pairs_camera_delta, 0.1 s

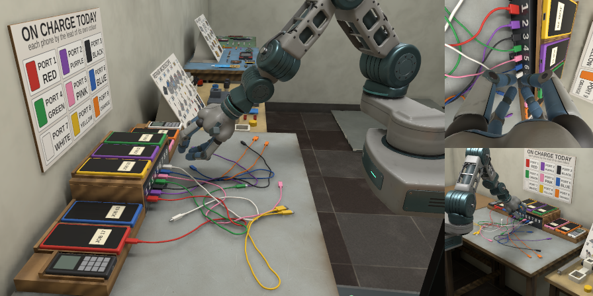R -92 4 997, -68 60 42, -37 -77 51, 19, tips 0 -19 157, 19 0 157, 0 19 157, -19 0 157. Base. Camera 530, 0 -91 -42

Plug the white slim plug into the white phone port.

position x=+20 y=+2 z=-30 rotation rx=-1.6 ry=+8.7 rz=-3.7 thumb thumb_x=+0 thumb_y=-1 thumb_z=+0 index index_x=+0 index_y=+0 index_z=+0 middle middle_x=+0 middle_y=+0 middle_z=+0 ring ring_x=+0 ring_y=+0 ring_z=+0 | base forward=+0 left=+0 turn_left=+0.0
